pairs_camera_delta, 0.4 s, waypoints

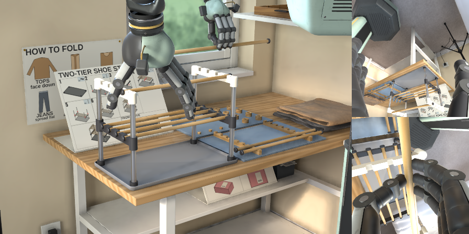R 152 -239 1755, 20 98 -2, 51 -13 -85, 5, tips 0 -14 144, 23 9 147, 0 9 147, -23 9 147. L -45 -25 990, 3 85 53, -99 -5 13, 126, tips 0 76 145, 23 -74 147, 0 -74 147, -23 -74 147. Base. Camera 666, 1 -96 -29

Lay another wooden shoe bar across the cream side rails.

R: position x=-133 y=+37 z=-55 rotation rx=+8.9 ry=-5.4 rz=+3.8 grip=-5 thumb thumb_x=+0 thumb_y=+29 thumb_z=-17 index index_x=+0 index_y=-17 index_z=-8 middle middle_x=+0 middle_y=-17 middle_z=-8 ring ring_x=+0 ring_y=-17 ring_z=-8 | L: position x=+0 y=+0 z=+0 | base forward=+0 left=+0 turn_left=+0.0
